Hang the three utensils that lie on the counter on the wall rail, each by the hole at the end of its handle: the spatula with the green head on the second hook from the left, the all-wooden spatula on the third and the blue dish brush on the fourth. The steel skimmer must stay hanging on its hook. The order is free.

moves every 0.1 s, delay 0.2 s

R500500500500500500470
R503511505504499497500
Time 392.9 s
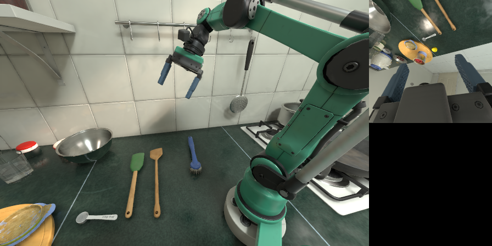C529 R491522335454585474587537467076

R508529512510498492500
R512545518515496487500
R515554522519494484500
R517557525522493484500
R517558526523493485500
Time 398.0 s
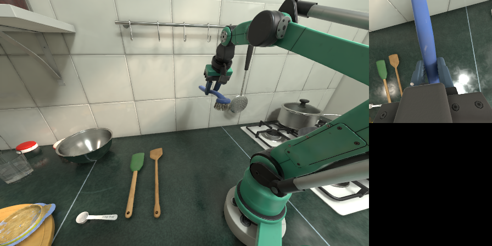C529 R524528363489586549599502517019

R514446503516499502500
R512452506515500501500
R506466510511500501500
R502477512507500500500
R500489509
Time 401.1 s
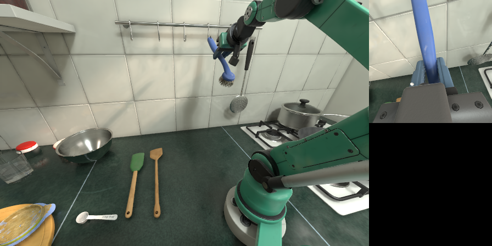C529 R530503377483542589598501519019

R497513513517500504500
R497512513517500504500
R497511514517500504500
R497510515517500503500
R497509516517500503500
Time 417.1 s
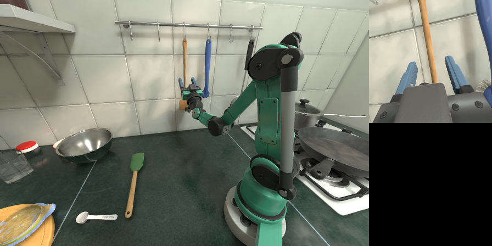C529 R501524389476453585596499527046

R458540472477477474500
R459540474477477472500
R462540473478476470500
R465536472482474468500
R468532472485472468500
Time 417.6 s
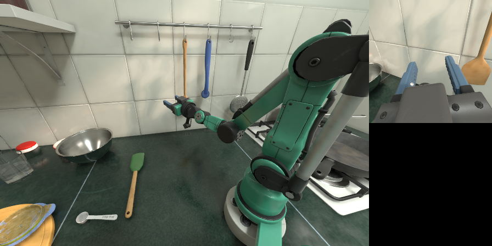C529 R482543373437503577576481563046

R473528474489471469500
R478523476492469471500
R481519476495466473500
R483518475497463475500
R485517476499462478500
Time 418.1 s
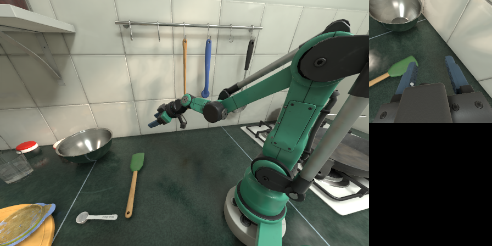C529 R466559359427560532519472594046

R487516477500461481500
R490515478499460484500
R491514478498458486500
R491513478498457489500
R491512479497458491500
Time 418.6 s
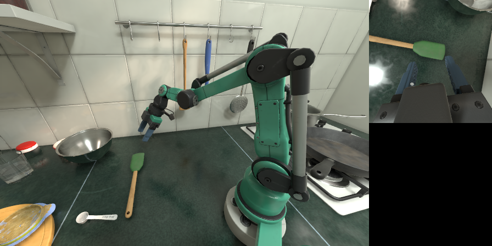C529 R458568346451586485443481580046

R492513478495458493500
R492515477493459495500
R494519478492463496500
R495524480492468497500
R498527484494479499500
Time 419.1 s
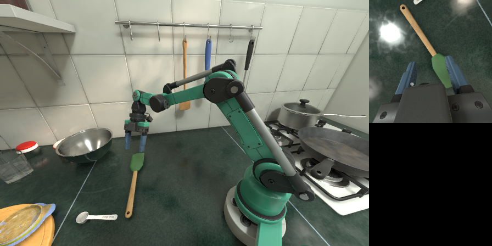C529 R454575334491588454401498515046

R500527489497490500500
R501517495499496500500
hold
hold
hold
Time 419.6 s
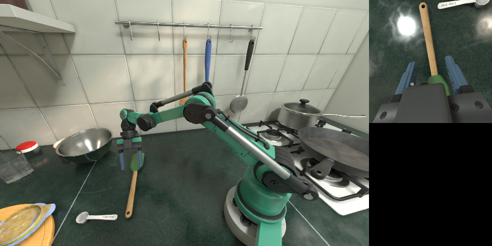C529 R453588327511584447402500480046

R500508497
R500517495
R501521494
R501522494
R501519495
R501514497
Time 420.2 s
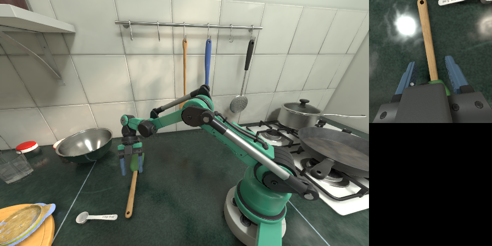C529 R453594325511584447402500480046

R500508499
hold
R500500500
R500500500500500500460
R500500500500500500460
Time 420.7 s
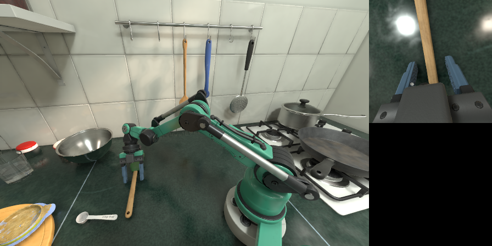C529 R453600324511584447402500480046

R500500500500500500460
hold
R500500500500500500469
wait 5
R501489501500501500500
R502477503501504499500
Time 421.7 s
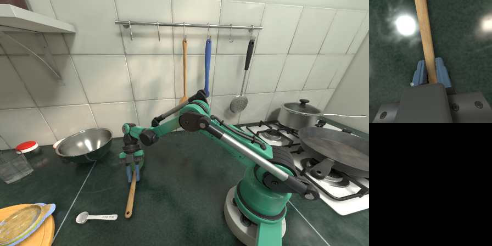C529 R453600324511584447402500480015

R505466506504509495500
R509458510506516492500
R514454514509523491500
R519453516511528490500
R520454516512532490500
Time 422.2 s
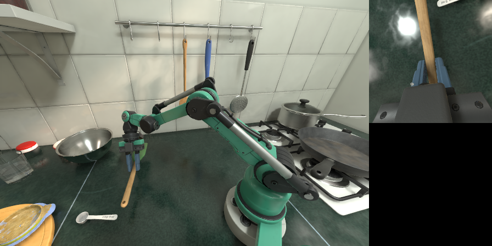C529 R455586326509586450400507494015

R519458516511533492500
R519459516511534494500
R519461515511533496500
R519461515511534499500
R519461515511534501500
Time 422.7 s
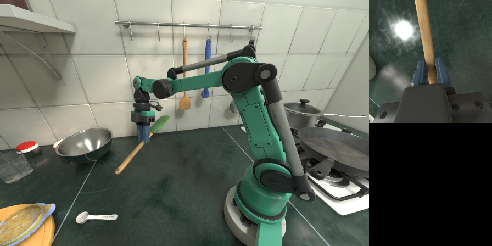C529 R466562335498594466417517553015

R519462515511534503500
R519462515510534504500
R519462515509534506500
R519463515509533508500
R519463514509533511500
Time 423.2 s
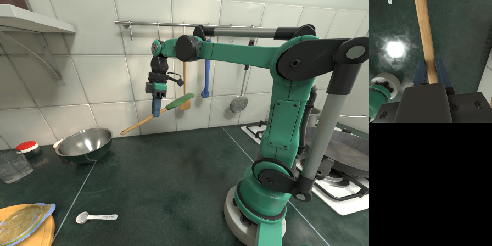C529 R476541343482598493465501594015

R520462515509533513500
R520463515508531514500
R520463515508530516500
R521461515508529518500
R521460516509528519500
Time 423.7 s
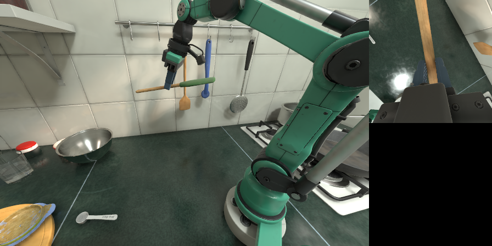C529 R487520351467591524528485595015

R518462516508525519500
R514465515507521517500
R506472514505514512500
R500480513503507507500
R498490508502503504500
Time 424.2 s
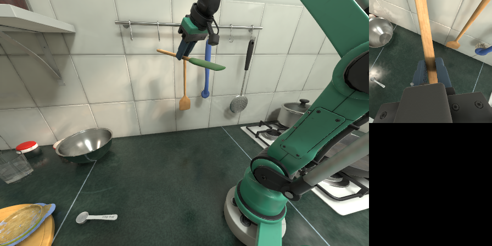C529 R497500359458572555573490567015

hold
hold
R500500500
R500499500
R499495501
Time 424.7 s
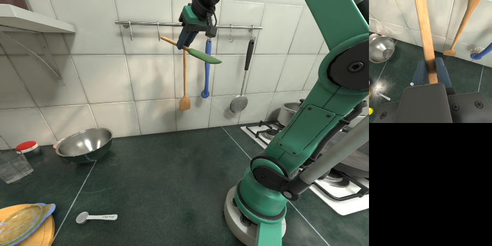C529 R497495363457567561578494562015

R499491501
R497489503
R495489506
R493492508
R492496509
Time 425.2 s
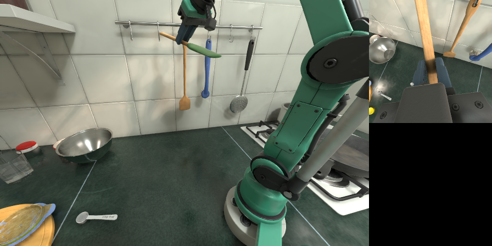C529 R496491364457567561578494562015

R493499508
R495501505
R498502503499500499500
R500502501498499499500
R502503501498498498500
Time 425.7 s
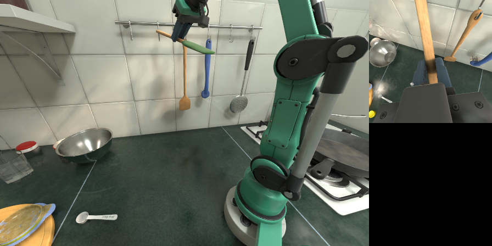C529 R493489368457567561578494562015

R503504502499497497500
R504507505503495497500
R505509507508494497500
R504512507512494499500
R503515507514496501500
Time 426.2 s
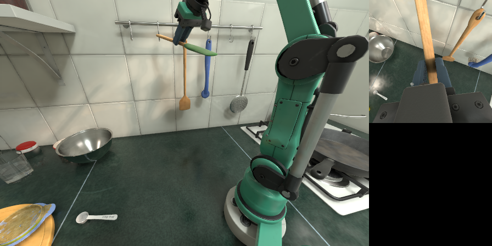C529 R494492369457568559574489567015

R501516508516497503500
R500514509516497504500
R499514510517498505500
R498514510517499506500
R496514510517500507500
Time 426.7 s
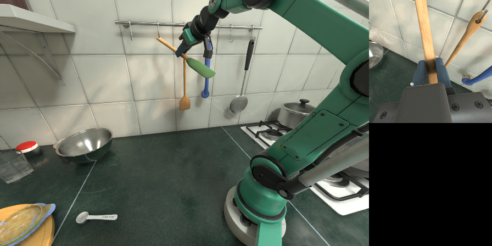C529 R495500374450547572570473566015

R495513510516501508500
R494513510515501509500
R493513510515501510500
R491512510515502511500
R490511511514502511500
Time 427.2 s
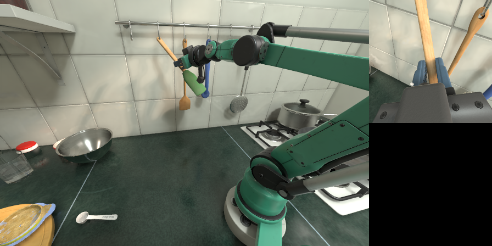C529 R492507379446515583575465556015

R489510511513502512500
R488509510512503513500
R487508510511504514500
R487507510510504514500
R486506509509503515500
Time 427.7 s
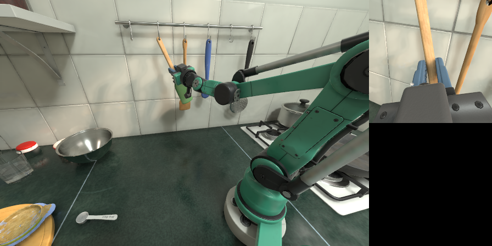C529 R486513385450481585585470543015

R486505508508503515500
R486505508507504514500
R487504507506504513500
R488502507505504512500
R489501506504503510500
